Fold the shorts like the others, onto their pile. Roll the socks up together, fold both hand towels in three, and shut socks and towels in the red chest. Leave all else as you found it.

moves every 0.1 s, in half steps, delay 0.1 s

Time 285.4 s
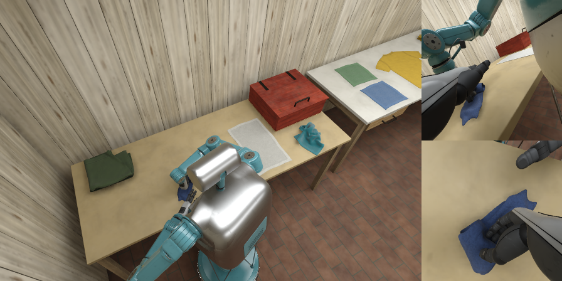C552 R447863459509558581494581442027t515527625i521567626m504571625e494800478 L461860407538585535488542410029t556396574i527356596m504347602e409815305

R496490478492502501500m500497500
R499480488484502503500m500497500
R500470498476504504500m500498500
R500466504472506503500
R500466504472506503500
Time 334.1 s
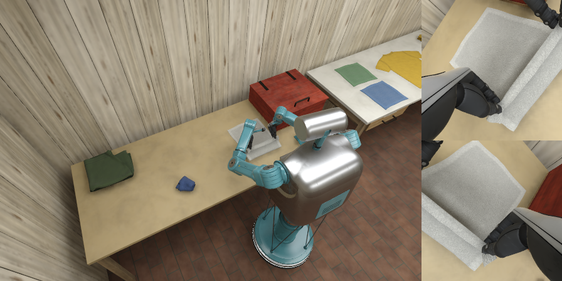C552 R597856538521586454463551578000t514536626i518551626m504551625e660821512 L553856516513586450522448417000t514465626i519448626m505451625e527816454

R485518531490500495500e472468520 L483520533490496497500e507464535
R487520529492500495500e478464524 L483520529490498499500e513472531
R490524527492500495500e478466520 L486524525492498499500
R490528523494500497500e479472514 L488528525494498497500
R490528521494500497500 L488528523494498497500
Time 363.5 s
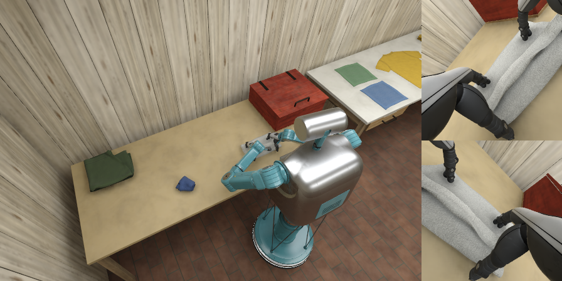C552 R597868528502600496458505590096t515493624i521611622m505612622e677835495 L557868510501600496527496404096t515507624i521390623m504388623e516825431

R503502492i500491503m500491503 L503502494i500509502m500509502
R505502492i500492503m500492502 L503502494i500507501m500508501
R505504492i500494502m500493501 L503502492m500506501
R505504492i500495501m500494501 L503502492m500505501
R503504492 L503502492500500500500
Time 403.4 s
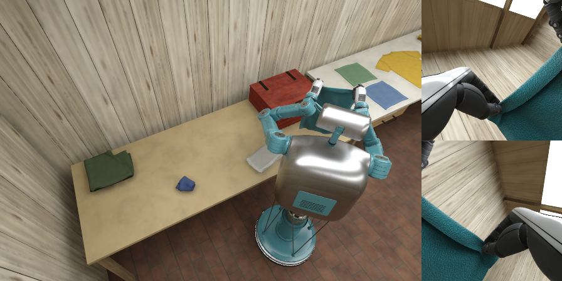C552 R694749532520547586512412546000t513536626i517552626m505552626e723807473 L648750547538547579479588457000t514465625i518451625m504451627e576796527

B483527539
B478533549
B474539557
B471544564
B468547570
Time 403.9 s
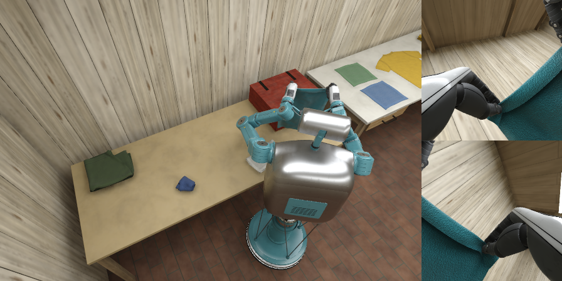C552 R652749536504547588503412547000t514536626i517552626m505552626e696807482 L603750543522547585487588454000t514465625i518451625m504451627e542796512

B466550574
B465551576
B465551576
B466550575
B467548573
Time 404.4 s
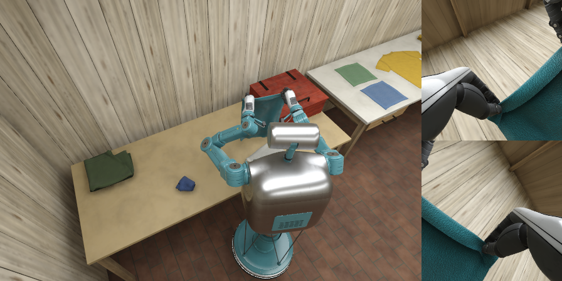C552 R586749527479547586489412546000t514536626i517552626m505552626e644807488 L537750519497547588501588453000t514465625i518451625m504450627e488796473

Rt503525491 B469546568
B472542561
B476536554
B481530546
L506500503 B485524535
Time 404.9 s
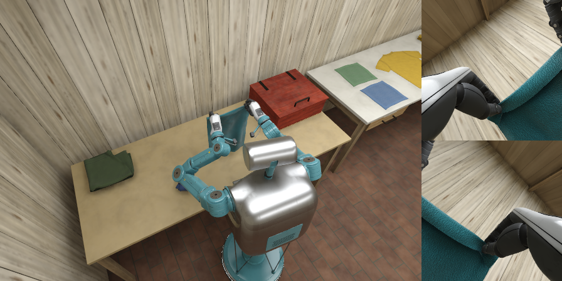C552 R535748504459547578478412542000t514536626i517552626m505552626e599807481 L489750486476547585512588454000t513465625i518451625m504450627e452796427

B490517524
B494509513
hold
hold
hold
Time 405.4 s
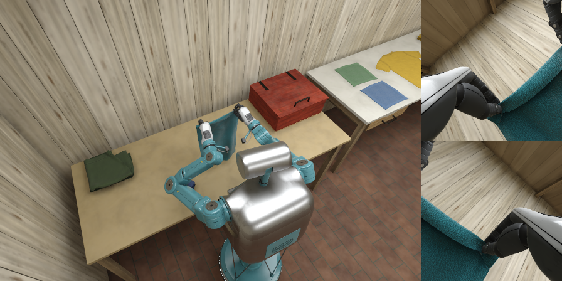C552 R523748497454547575476412540000t514536626i517552626m505552626e585807476 L479750475471547583515588455000t513465625i518451625m504450627e443796411

hold
hold
hold
hold
hold
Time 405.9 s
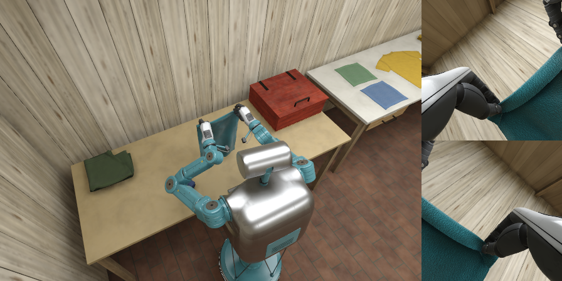C552 R523749497454547575476412540000t514536626i517552626m505552626e585807476 L479750476471547583515588455000t513465625i518451625m504450627e443796411

hold
hold
hold
hold
hold
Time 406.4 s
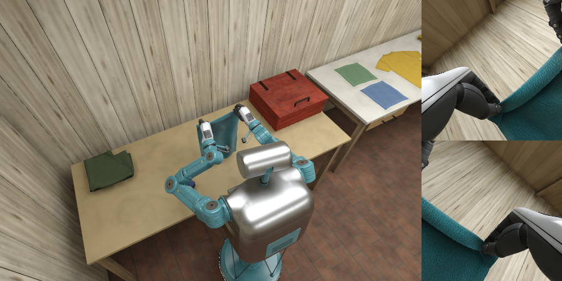C552 R523749497454547575476412540000t514536626i517552626m505552626e585807476 L479750476471547583515588455000t513465625i518451625m504450627e443796411

hold
hold
hold
hold
hold
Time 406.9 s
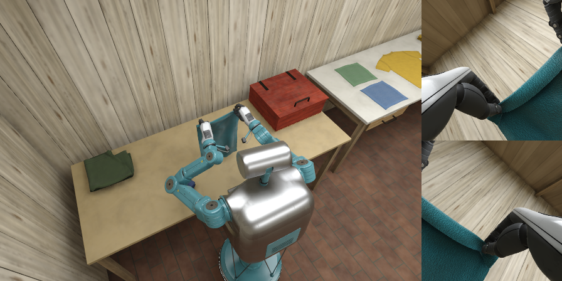C552 R523749497454547575476412540000t514536626i517552626m505552626e585807476 L479750476471547583515588455000t513465625i518451625m504450627e443796411

hold
hold
hold
hold
hold
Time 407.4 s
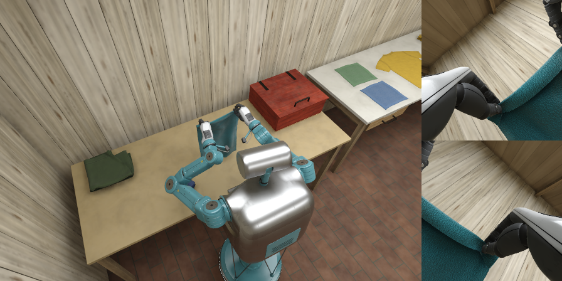C552 R523749497454547575476412540000t514536626i517552626m505552626e585807476 L479750476471547583515588455000t513465625i518451625m504450627e443796411

hold
hold
hold
hold
hold
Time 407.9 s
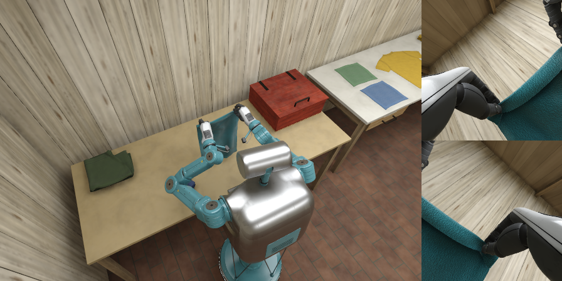C552 R523749497454547575476412540000t514536626i517552626m505552626e585807476 L479750476471547583515588455000t513465625i518451625m504450627e443796411

hold
hold
hold
hold
hold
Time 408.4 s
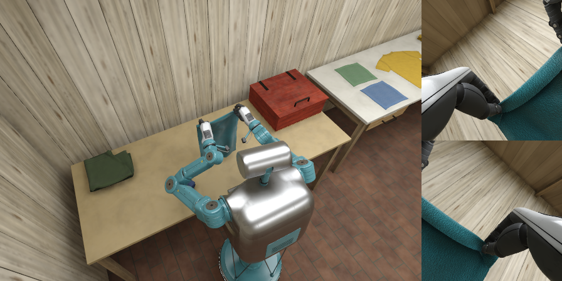C552 R523749497454547575476412540000t514536626i517552626m505552626e585807476 L479750476471547583515588455000t513465625i518451625m504450627e443796411

hold
hold
hold
hold
hold
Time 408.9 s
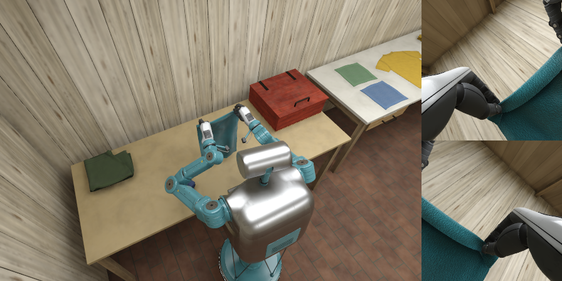C552 R523749497454547575476412540000t514536626i517552626m505552626e585807476 L479750476471547583515588455000t513465625i518451625m504450627e443796411

hold
R497500506 L497500506
R493502515 L493502515
R488504525 L488504525
R485504531498500500500 L483504531498500500500
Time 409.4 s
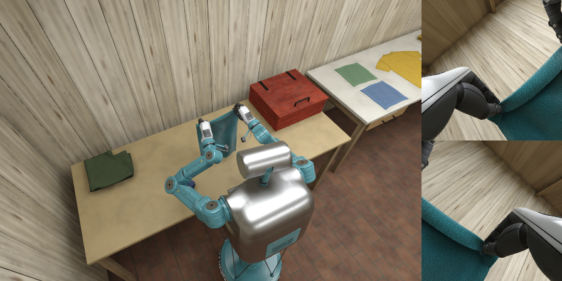C552 R522749499454547575476412540000t514536626i517552626m505552626e586807476 L478750478471547583515588455000t513465625i518451625m504450627e443797411

R481506538498500498500 L479504538
R478506544498500498500 L476504544498500498500
R476506548 L476506548498500498500
R476506548498500500500 L478506548498500500500
R476506548498498500500 L476504548498500500500e498492502
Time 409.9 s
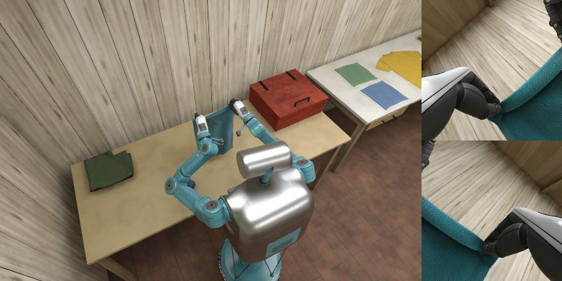C552 R517750511455549575475413542000t514536626i517552626m505552626e586807476 L472751489471550582516587453000t513465625i518451625m504450627e442797410

R476506548498498500500 L476504548e498490502
R478506548 L476504548498500500500
R476506548498500498500 L476506548
R476506548 L476506548498500498500
R476506548e495486508 L476506548
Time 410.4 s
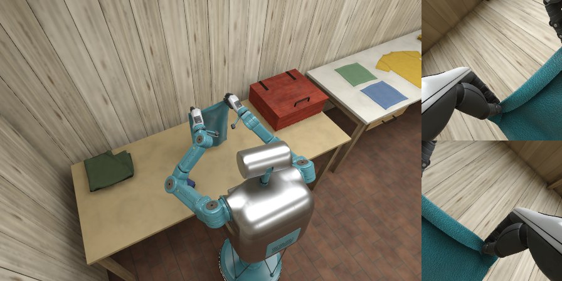C552 R510752524455551573473414544001t514536626i517552626m505552626e585805477 L466753502471551581516586451000t513465625i518451625m504450627e443796411

R476506548498500500500 L476504548
R476506548 L476504548498500500500
R476506546498498498500e499476510 L476504548
R478506546e507468517 L476504548498500500500
R480506548498500500500e499470512 L478504548
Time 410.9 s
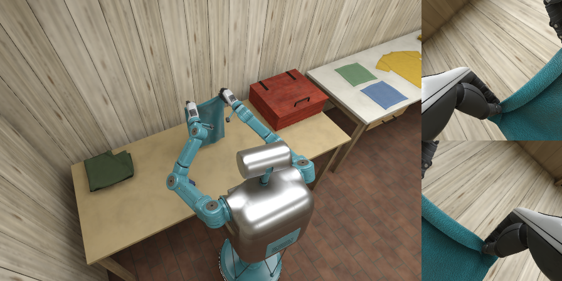C552 R504754537456553572472415545001t514536626i517552626m505552626e583801479 L459754516472553580517585450000t513465625i518451625m504450627e445793415

R476508548498500500500e489474507 L476506548498500498500
R474506548e489470509 L476506546
R476506548498500498500e493466511 L476506546498500500500
R478504548e487466509 L478506548498500500500
R478504548498500500500 L476504548498498498500
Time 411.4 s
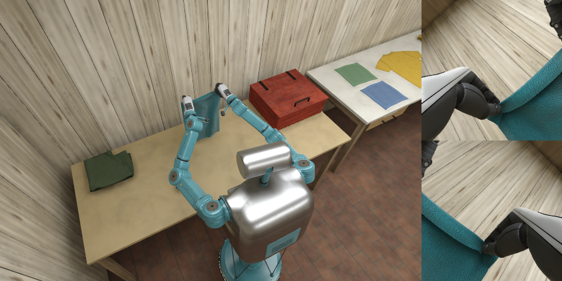C552 R497756550457555571471417547001t514536626i517552626m505552626e582792482 L453756529472555579518583448000t513465625i518451625m504450627e448789419

R476506546498500500500 L476504548
R476506546498500498500 L476504548498500500500
R480506540 L478504542
R483504535 L483504533
R488502525 L488502523
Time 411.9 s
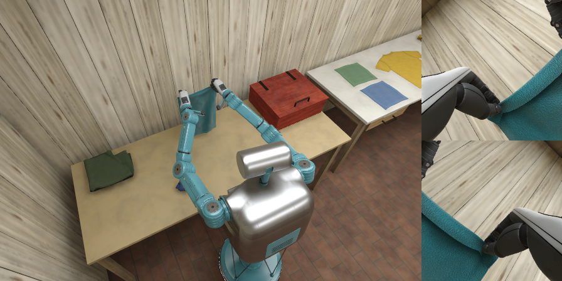C552 R491758562457557570470418548001t514536626i517552626m505552626e575784482 L447757541472557578519582446000t513465625i518451625m504450627e454782425

R492500517498500500500 L490500517500500500500
R497502510
hold
hold
L500500500
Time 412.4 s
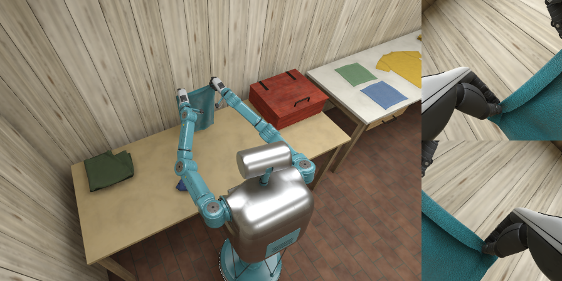C552 R490758565457558570470418549001t514536626i517552626m505552626e572780481 L445758544472557578519582446000t513465625i518451625m504450627e457779427

hold
R502502496 L502502498498500498500
R505504492 L505506494
R507508489 L505510488496498500500
R507510485498498498500 L508512483e485510489
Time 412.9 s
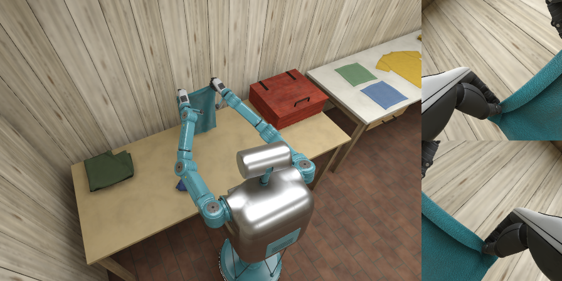C552 R490758564457557570470418549001t514536626i517552626m505552626e572781481 L446759543473558577520582446000t513465625i518451625m504450627e456780427

R510514479 L510514479496500498500e481516484
R512516473496500498500 L512516473e481522484
R515522469494500497500 L515520469496500498500e482526482
R517520467496500498500 L517520465494500499500e483526482
R519524464496500496500 L519524464494500497500e484530480
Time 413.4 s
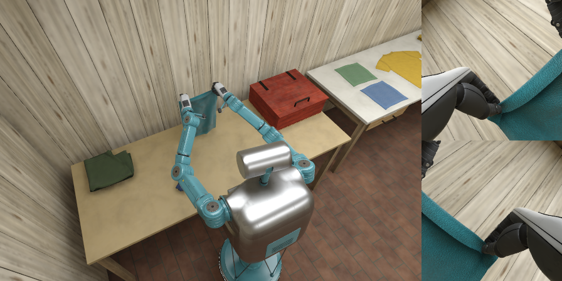C552 R493763557458560567468420551001t514536626i517552626m505552626e577788482 L449763536473561575521579443000t513465625i518451625m504450627e452785423

R519526462494500495500 L519524462494500497500
R520526460492500495500 L520526460492500497500
R520526460494500497500 L520526460492500497500
R520526458494500495500e526522496 L520526460492500497500
R520526460492500495500e526516498 L522526460492500497500
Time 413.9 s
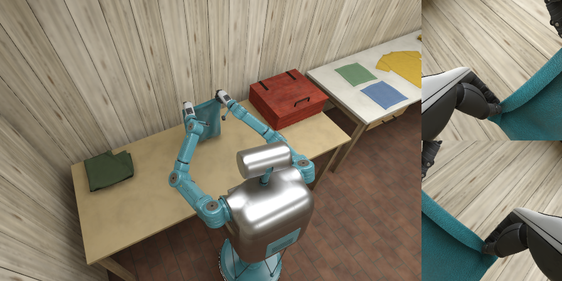C552 R499770546460565565466424555001t514536626i517552626m505551626e584796481 L454770525474566571523575438000t513465625i518451625m504450627e448792417

R520524460490500495500 L520526460490500497500
R520526460490500495500 L520526460490500497500
R519526462493500493500 L520524460490500495500
R519528462493500493500 L520526460490500495500
R519530462490500495500 L519528462490500497500
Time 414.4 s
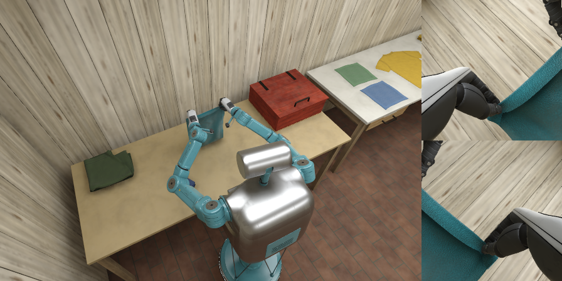C552 R504777535463571560462430560001t514536626i517552626m505551626e590802480 L460777514477572565525569432000t513465625i518451625m504451627e445798413

R519528462490500495500 L517530463490500497500
R519530464491500493500 L517530463490500497500
R517532465491500493500 L517530463488500495500
R517532465489500493500 L519532466488500495500e493508487
R517532465489500493500 L517534465488500495500
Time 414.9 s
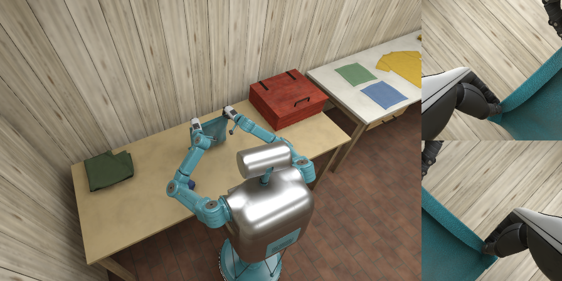C552 R509786525467578553459437566001t514536626i517552626m505551626e594807478 L465785504479578559527562426000t513465625i518451625m504451627e444802408

R515534465491500493500 L515534465488500497500
R515536467491500493500 L517534467488500497500
R517536467489500493500 L517536467486500495500
R517536467489500493500 L517536467488500495500
R517536467491500493500e515512493 L515536467488500497500
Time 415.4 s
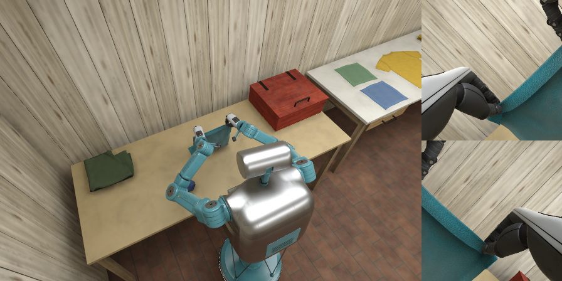C552 R514796516472585545455447572001t514536626i517551626m505551626e597811475 L470795494483585550529553420000t514465625i518451625m504451627e443806405

R515536467491500493500e515512493 L517536467488500497500
R515536469489500493500e513512491 L517536467488500495500
R517538467489500493500 L517536467488500495500
R517536467489500493500 L517536467486500495500
R515536467489500493500 L517536467486500495500
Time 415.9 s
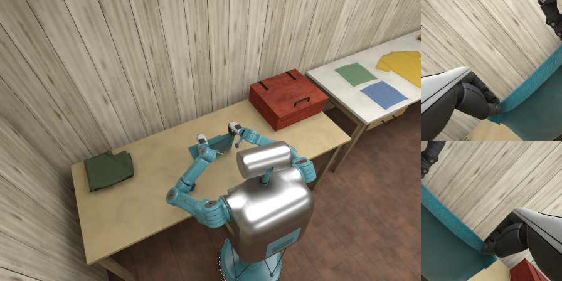C552 R519806506477590537452456576001t514536626i517551626m505551626e601815473 L474805485486590541530543415000t514465625i518451625m504451627e443810401

R515536469487500493500 L515536469486500495500
R515536467487500491500 L515536469484500495500
R515534467487500491500 L517536467482500494500
R515536469485500491500 L517536467484500495500
R517538469485500491500 L515536469484500495500
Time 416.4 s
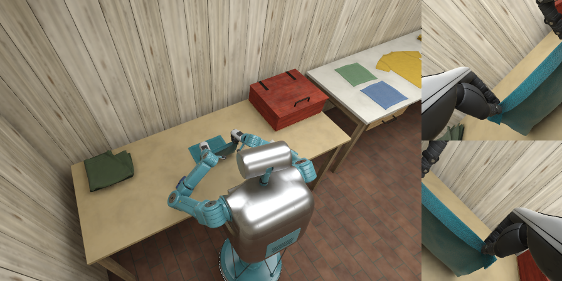C552 R523816497484595526450469581001t514535626i517551626m505551626e603819469 L479815476490595528532530410000t514465625i518451625m504451627e445814398

R515536469485500491500 L515536469482500494500
R515536471485500491500 L515536471484500495500e503508494
R515534471487500491500 L515534471484500495500
R512530475489500491500 L512530475486500495500
R510526479491500493500 L512526479488500495500
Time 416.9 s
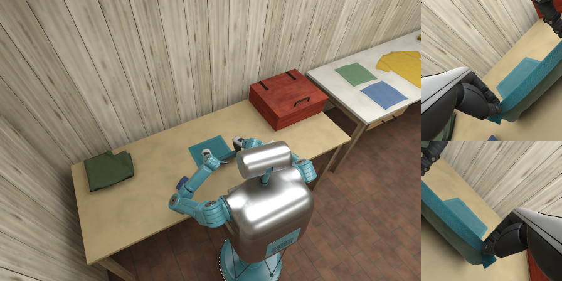C552 R527825489492599513448484584001t514535626i517551625m505551626e604823466 L483825467495599514533515407000t514465625i518451625m504451627e446818396

R510522481490500495500 L510522483490500497500
R507518485492500495500 L507518485492500497500
R505514490494500495500 L505512488494500497500
R503510492 L503510492496500498500
R502506496 L502506496
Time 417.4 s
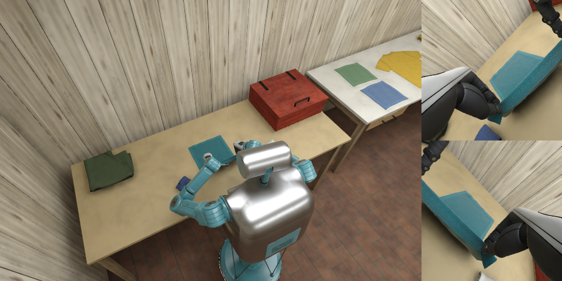C552 R529830484496600507447492585001t514535626i517551625m505551626e605825464 L485830463498600507534507406000t514465625i518451625m504451627e447820394

L500502498498500500500
hold
hold
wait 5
R505502492496500498500 L505504492498500500500
R508506483494500495500 L507508485494500497500
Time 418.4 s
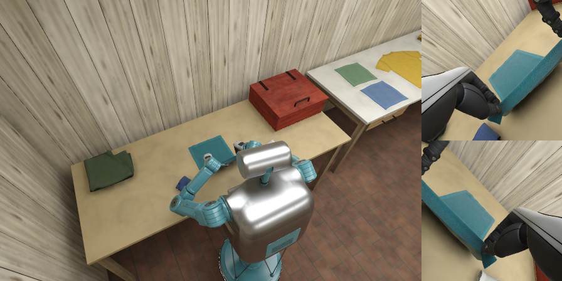C552 R529831484496600507447492585001t514535626i517551625m505551626e605825464 L485830462498600506534506406000t514465625i518451625m504451627e447820394

R510508475492500495500e500500498 L510510477492500497500
R513510471488500495500 L512512473490498497500
R515514471489500493500 L515516471488500497500
R515516471489502493500 L513518471488500495500
R513516471489502493500 L512518473488500495500
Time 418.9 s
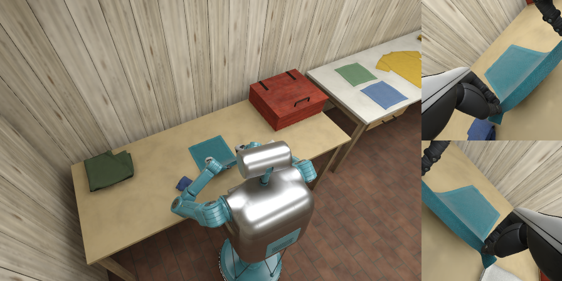C552 R532833477501600499447501585001t514535626i517551625m505551626e605826462 L488833456500600499534499406000t514465625i518451625m504451627e448822392

R513516471491500493500 L512518473490500497500
R512518473493500493500 L514520473490500497500
R512520473492500495500 L512522475490500497500
R512522475490500495500e515504493 L512522475490500497500
R512524477492500495500e516500497 L512522475492500497500
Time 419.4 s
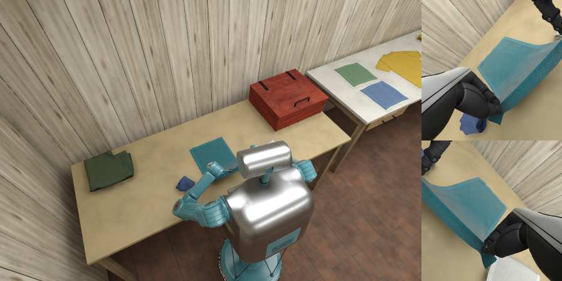C552 R536838469506599490448512585001t514535626i517551625m505551626e605829459 L491838448504599490534489407000t514465625i518451625m504451627e450825390

R510520481494500495500e512502497 L510520479494500497500
R508516483494500497500 L507516485494500497500
R505508490 L505508492
hold
hold
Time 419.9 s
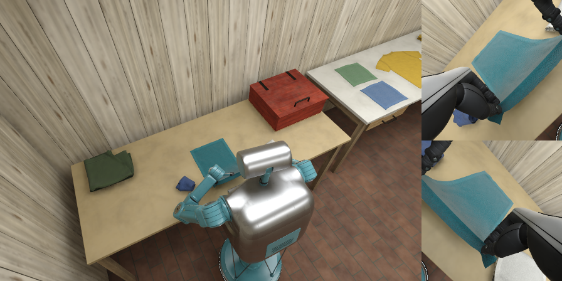C552 R538843464509598485449518584001t514535626i517551625m505551626e608829458 L494843443506599484533483407000t514465625i518451625m504451627e451827387

hold
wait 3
R497504506498500498500 L498504504498500500500
R495510512 L495510510496500500500
R492514517496498498500 L491514515494500497500
R492518521494498495500 L488516521494500497500
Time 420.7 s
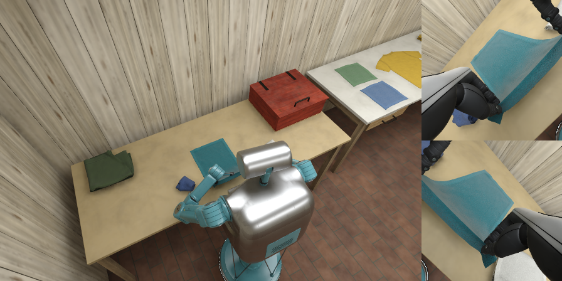C552 R538844466510598484449519584001t514535626i517551625m505551625e608829458 L494844444506598483533482408000t514465625i518451625m504451627e451827387

R490520527494500495500 L488518527492500497500
R485520531492500495500 L485520531490500497500
R483518533491500493500 L483518533488500495500
R483516535489500493500 L483516535488500495500
R483516537489500493500 L483514537488500495500
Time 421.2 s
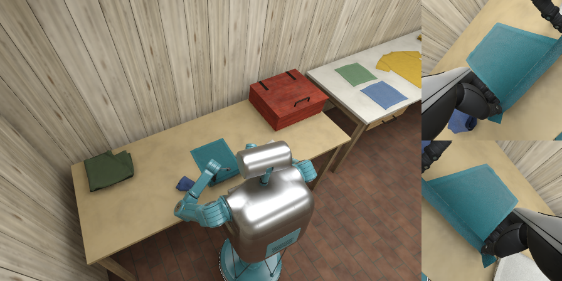C552 R535849473515596477449527582001t514535626i517551625m505550625e605828460 L490849451509596474533473409000t514465625i518451625m504451627e452826390

R483514537489500493500 L481514536486500495500
R483514537489500493500 L481514536486500495500
R483514537487500493500 L481514536486500495500
R483514537487500493500 L483514537486500495500
R481514538489500493500 L483514537486500495500
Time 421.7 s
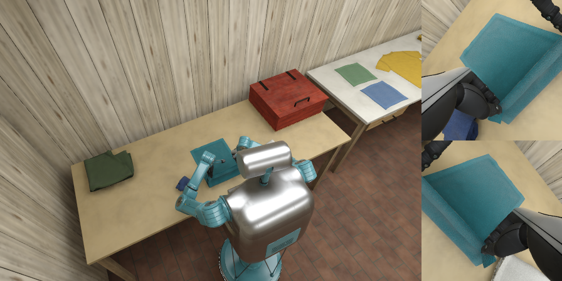C552 R530853482521592466452540578001t514535626i517550625m505550625e598825464 L486852461514592462531460414000t514466625i518451625m504451627e454823397

R481514538489500491500 L481512538488500495500
R483514537489500491500 L481514538488500495500
R483514535489500493500 L483516537486500497500
R483516535489500493500e468468521 L483516535486500497500e509472537
R485518533491500493500e474464524 L485518531488500495500e503468534
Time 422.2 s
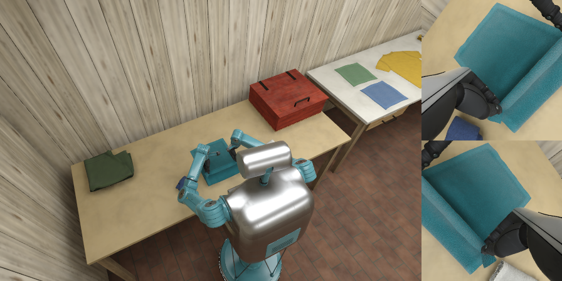C552 R526856492528585455455553572001t514535626i517550625m505550625e588819468 L481856470518585450529447420000t514466625i518451625m504451627e457818407

R485522531492500495500e474464522 L485522529490500495500e503468530
R488526527492500495500e473468516 L486526527492500497500
R488528525492500495500e467474507 L486528525492498497500
R490530521494500497500e466482501 L488530521494498497500
R492528517496500498500 L490528517496500500500
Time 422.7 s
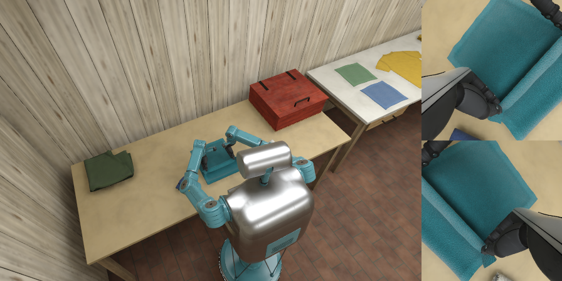C552 R522862499533579448458562567001t514535626i517550625m505550625e580810473 L477862478521579442527438426000t514466625i518451625m504451626e460810416

R495522514496500498500 L493522513496502500500
R495516510 L495516510
R497510506 L497508506
L500504500500498500500
hold
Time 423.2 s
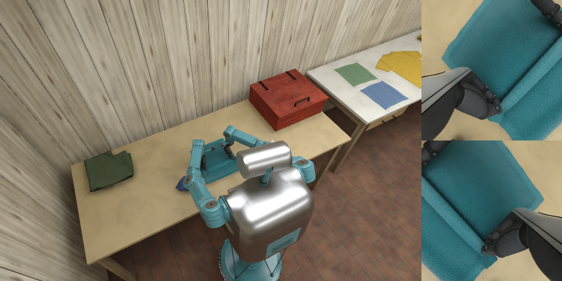C552 R520867502534576445459564565001t514535626i517550625m505550625e573807472 L476867481522577440526436428000t514466625i518451625m504451626e465807420

hold
hold
hold
R502496498t503523491i503488495m499496497 L500496498500502502500t503479493i502510496m500506496
R502494498502502500500t502509496i503500499m499507499 L500494498502502502500t502493497i502497500m500494499
R502494498t500493498i503516501m500517500 L500494496t501507499i502482501m500482499
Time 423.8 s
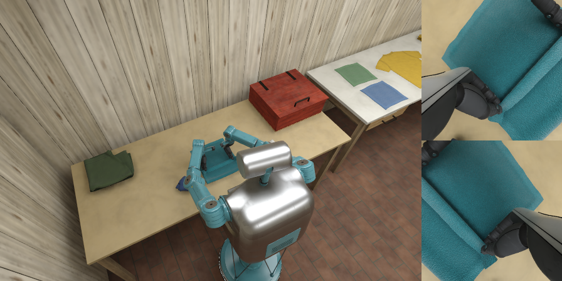C552 R521867502534577446460564565001t515535626i520551626m504551625e574807472 L476867481521577440526436428000t515466625i520452625m504451626e465807420

R502494496502500502500t500486499i500519501m500514500 L500494496502500500500t500513499i501477500m500479499
R502494496t500484499i500520499m500515500 L500494496502500500500t500514500i501479499
R502494496502500502500t500491500i500509499m500508501 L500494496504500500500t500508500i500489499m500492500
R502494498m500506501 L500494496i500497500
R502494498502500500500 L500494496502500500500
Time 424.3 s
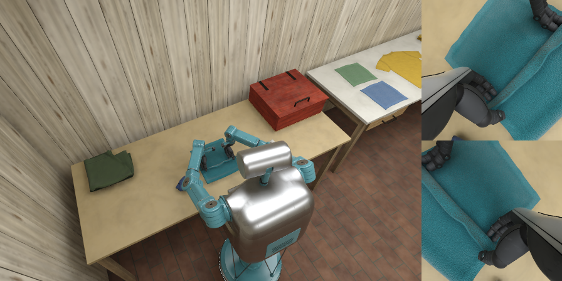C552 R521865501532579447459562567035t515521624i521572625m504571625e577809472 L476865480520579442526438426035t515478624i521427625m504429625e463809418

R500494496502500500500 L502494498502500502500
R500496496504500502500t500501500 L502494498502500502500
R500498504506500503500m500499500 L498496502504500502500
R497498512506500505500 L495500510508500503500
R490498519509500507500 L490502517512500503500
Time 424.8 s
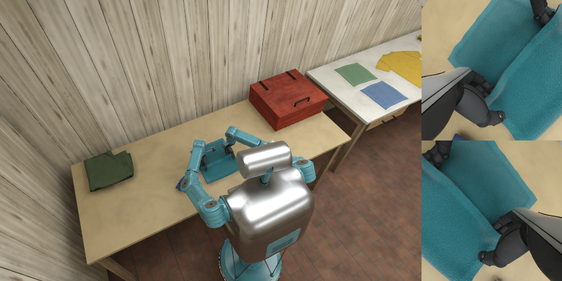C552 R521864502531581450458559569036t515522624i521572625m504572626e579810472 L476864480519581444527441424036t515479624i521428625m504428625e461810416

R488500523513500509500 L488500523516500505500
R488500527517500510500 L486498527518500506500
R487500529517500510500 L485498529520500506500
R485498531517500512500 L485498531519500508500
R485496531517500512500 L485498531519500508500
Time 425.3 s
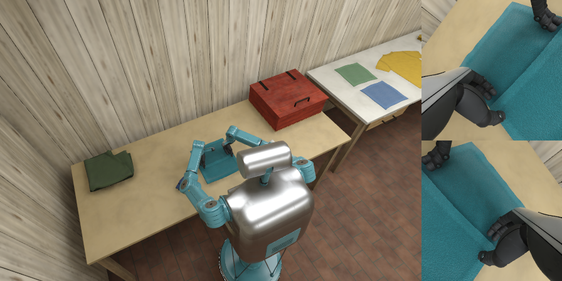C552 R518865509524589461454546576035t515522624i521572625m504572625e581810473 L472864487515589457530455416036t515479624i521428625m504428625e460810415

R487496531517500510500 L485496531519500508500
R485496531517500510500 L483496531520500506500
R483496533517500512500 L483496533518500506500
R485496533517500512500 L483494533517500508500
R485494533517500512500 L485492535519500508500
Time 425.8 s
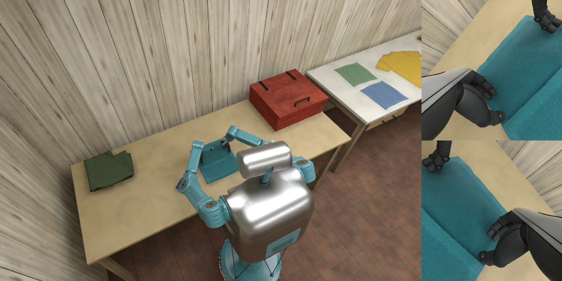C552 R514864517516595475450530581035t515522624i521572625m504572625e581810473 L468864495510595472532470410036t515479624i521428625m504428625e459810415

R483494535517500510500 L485494535519500508500
R483492535517500510500 L483494535520500506500
R483492535517500512500 L485492535520500506500
R483492533515500511500 L485490535517500508500
R483492531515500509500 L485492533517500508500
